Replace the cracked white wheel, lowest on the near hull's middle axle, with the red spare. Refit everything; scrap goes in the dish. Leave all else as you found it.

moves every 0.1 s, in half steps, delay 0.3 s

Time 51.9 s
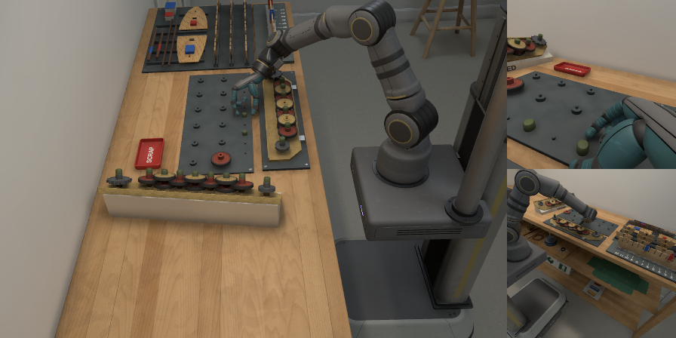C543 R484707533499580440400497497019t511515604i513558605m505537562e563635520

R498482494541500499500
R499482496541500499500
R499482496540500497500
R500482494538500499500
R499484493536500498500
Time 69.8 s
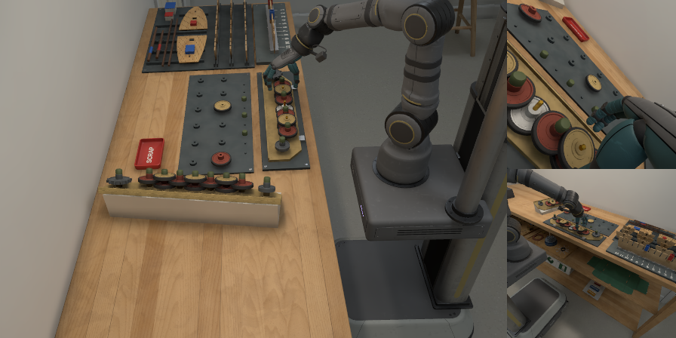C543 R512698551500600500400500497060t513503604i520576605m506575605e588625500

hold
Rt500504500i500498500m500497500
Rt500506500i500496500m500495500
Ri500496500
Rt500505500i500496500m500495500
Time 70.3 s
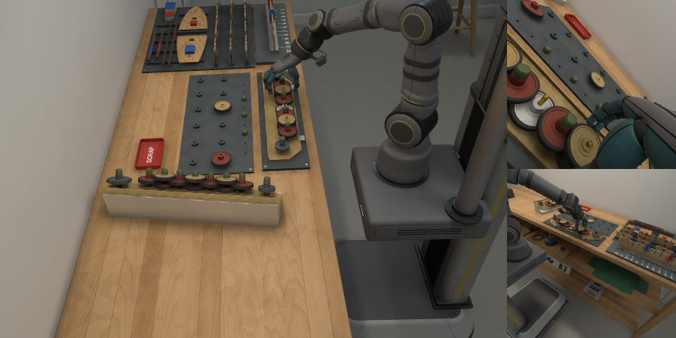C543 R512700551500600500400500497060t513503604i520576605m506575605e587625501

Rt500505500i500496500m500495500
Rt500505500i500496500m500495500
Rt500499500i500495500m499500500
Rt500499500i500499500
Rt500505500i500499500m500497500
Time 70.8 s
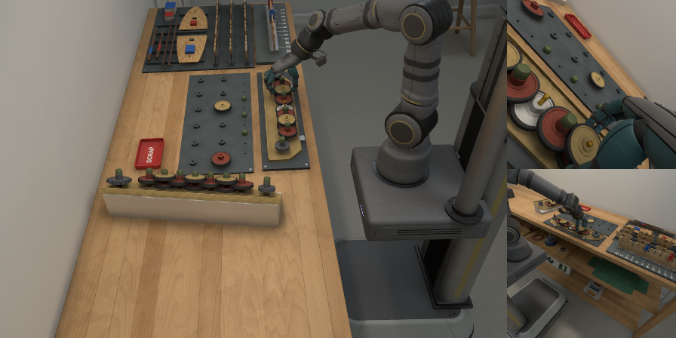C543 R512700551500600500400500497047t513509604i520569606m506569606e587625501

Rt501512499i500497500m500495499
R500496500t501515499i499495500m500493499
R500480500
R497458503i499493499m500492498
R485432510
R466418522
R435432541i500495500m500493499
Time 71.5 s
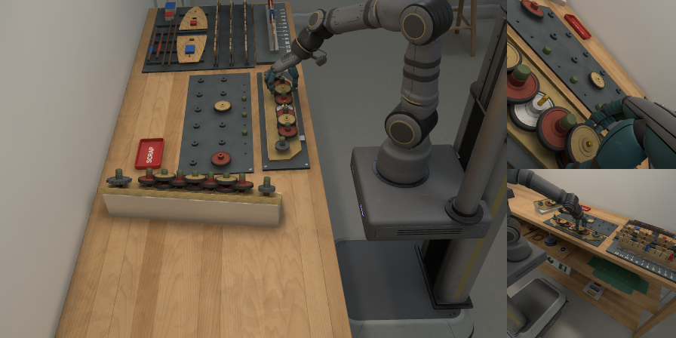C543 R512700551500600500400500497045t513511605i520569606m505569606e587625500

R408460558
R391494570
R385520572
R385540572e403554584
R389552570
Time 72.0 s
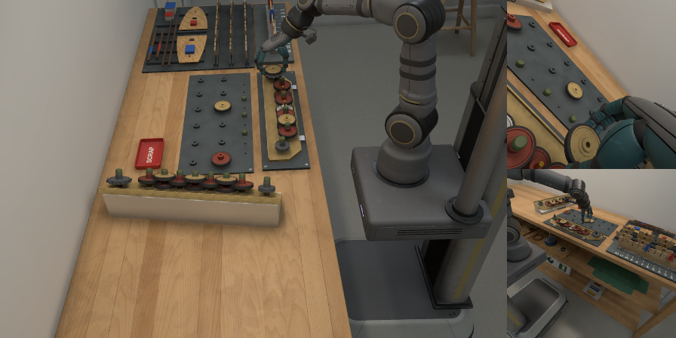C543 R503686557500600500400500497045t513510605i520568606m505568605e582626504

R394560570t499514498
R402566564
R423564551
R444556536
R470536520
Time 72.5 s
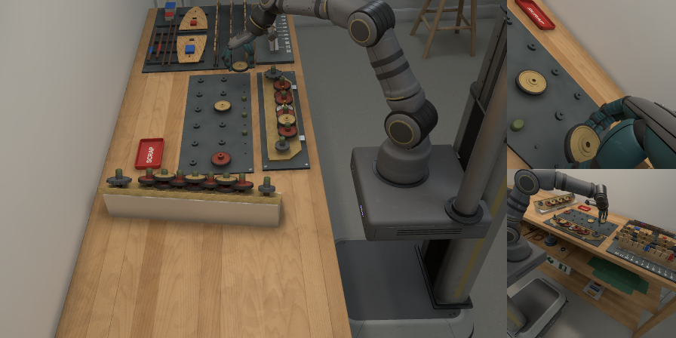C543 R477695573501600500400501496045t513510605i520568606m505568605e557641524

R487518509
hold
hold
hold
hold
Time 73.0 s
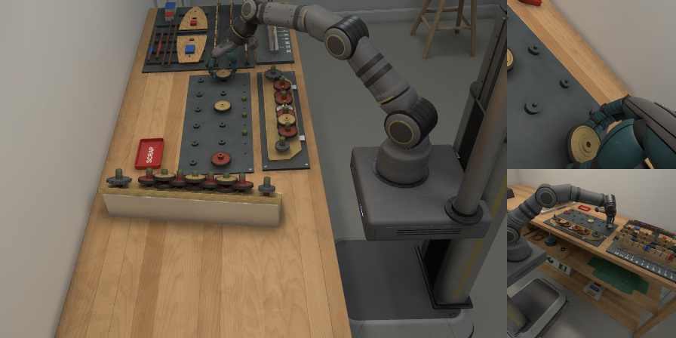C543 R468704579500600500400500497045t512511605i520568606m505568606e550650529

R500502500
R500506500
R500510500t501513498i499494499
R499512498
R499512498
R499510498t501510499i500496500m500494499
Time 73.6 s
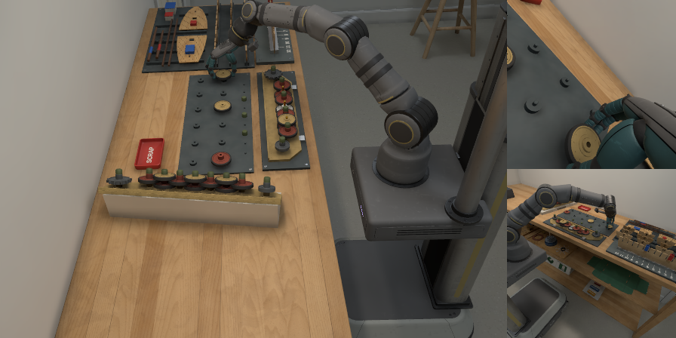C543 R468704579500600500400500497045t512511605i520568606m505568606e551650529

R500506500t500503500i500499500m500498500
Rt500499500i500501500m500501500
Ri500501500m500501500
Rt500498500i500502500m500502500
Rt500498500i500503500m500503500
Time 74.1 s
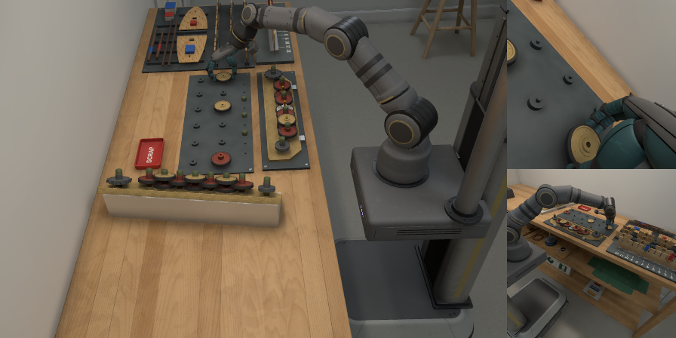C543 R468706579500600500400500497048t513509604i520569605m505569606e550650530

Rt500495500i500505500m500505500
hold
Rt500497500
hold
R500496500t500499500i500501500m500501500
R500480497
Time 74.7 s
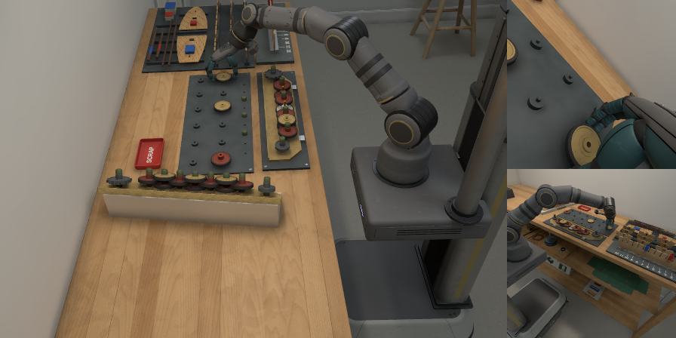C543 R468707579500600500400500497057t513504604i520574605m505575606e550650530

R506462492
R522452468
R541452441
R557458416
R568464404
R571474399
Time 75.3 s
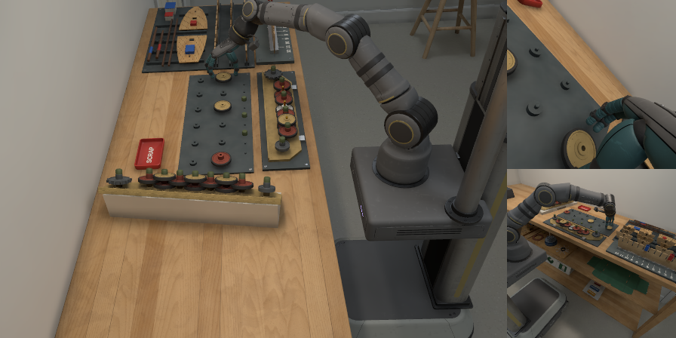C543 R470701576500600500400500497059t513503604i520575605m505575606e554644526

R573480395
R573484395
R573486395
R573490395
R573494395
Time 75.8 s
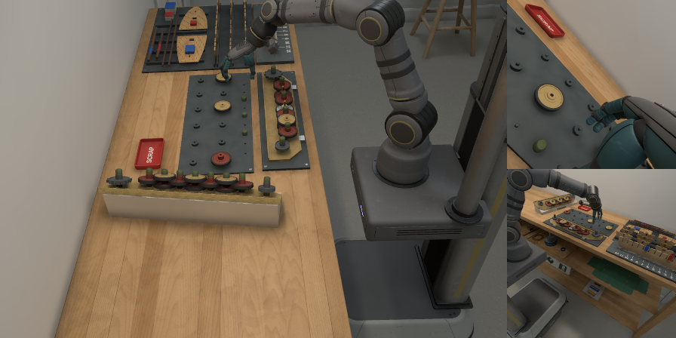C543 R483694558499600501400499497059t513503604i520575605m505575606e568631513

R573498395
R571500396
R570506400
R566512406
R552520423
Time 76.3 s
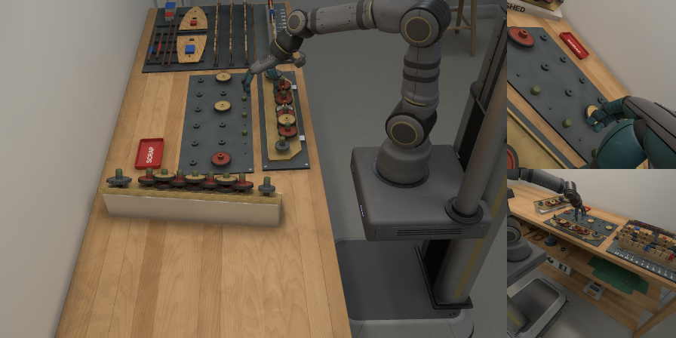C543 R499692535499600501400499497059t513503604i520575605m505575606e589625498

R538524446
R518518472
R508510488
hold
hold
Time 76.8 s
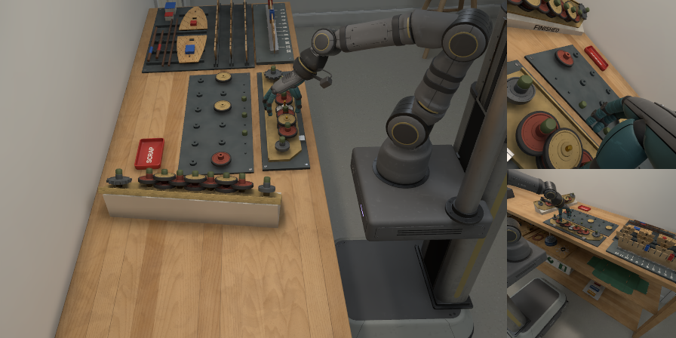C543 R513696516499600501400500497059t513503604i520575605m505575606e607628486

hold
R498508501
R498518501
R498522501
R498520501
hold
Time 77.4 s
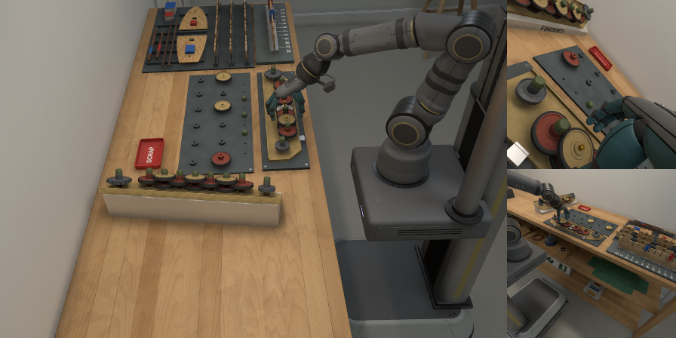C543 R514697515500600500400500497059t513503604i520575605m505575606e607628487

hold
hold
Rt500503500i500498500m500497500
Rt500505500i500496500m500495500
Rt500505500i500496500
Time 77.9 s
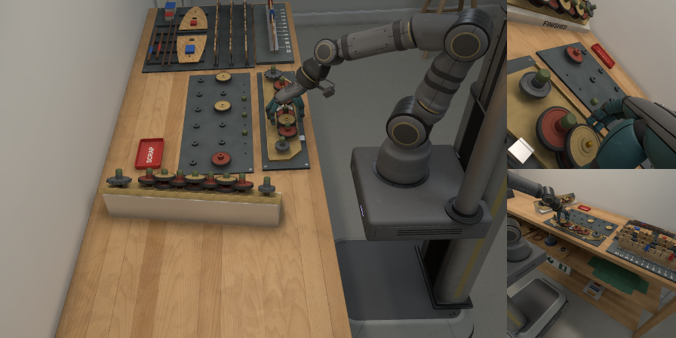C543 R514700515500600500400500497059t513503604i520575605m505575606e606628487

Rt500505500i500496500m500495500
Rt500505500i500495500m500495500
Ri500495500m500495500
Rt500499500i500495500m500499500
Rt500502500i500499500m500499499
Rt500508500i499498500m500497499
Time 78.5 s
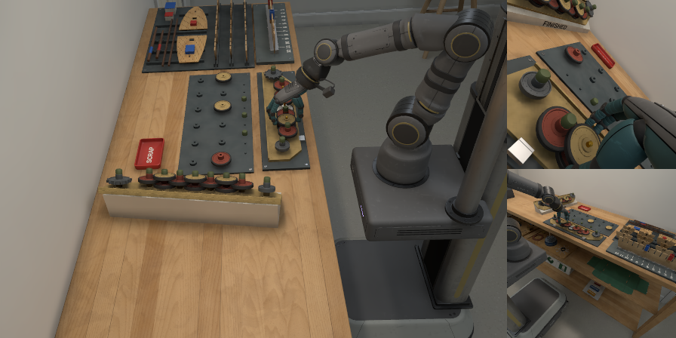C543 R514700515500600500400500497048t513509604i520570605m505569606e606628487

Rt501513499i499496500m500494499
R498496501t501514499m500494499
R498480501i499494499m500493498
R497458500i499493499
R494434500
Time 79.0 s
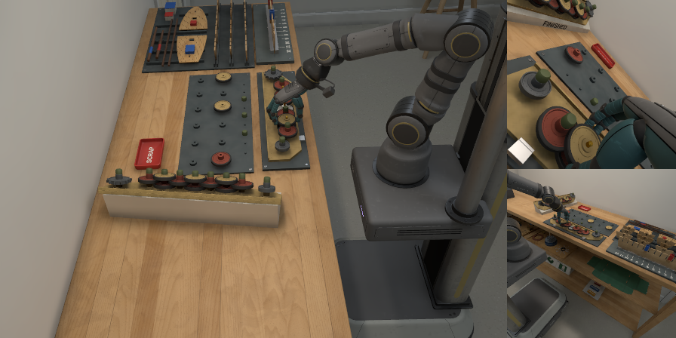C543 R514700515500600500400500497045t513510605i520568606m505568605e606628487

R487416498t500513498m500493499
R465410493
R440418486
R414452479
R398488474
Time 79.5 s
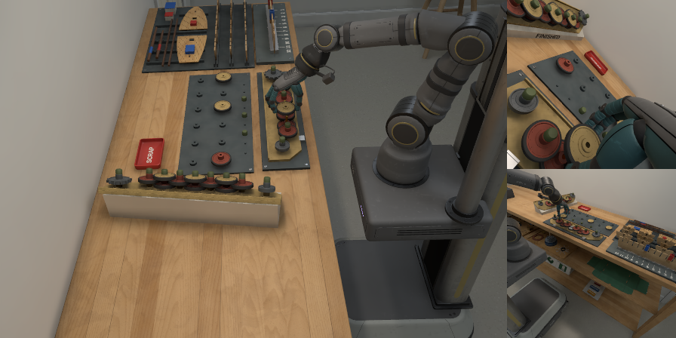C543 R512688515500600500400500497045t513510605i520567605m505568605e608628486

R391524472
R391546472
R398562474
R404572475
R411576476
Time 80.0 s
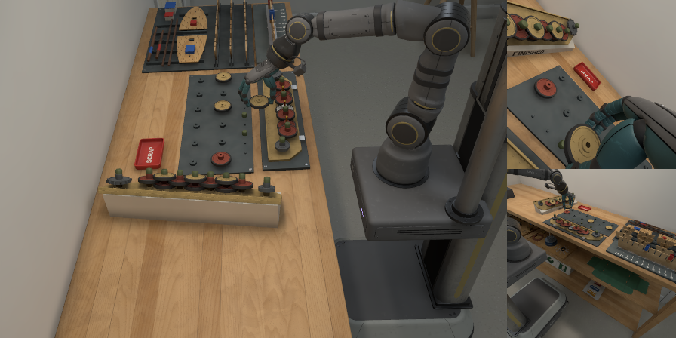C543 R491684509501600500400501497045t513510604i520567605m505568605e592625493

R418578478
R437570483
R458556488
R479534494
R490516498
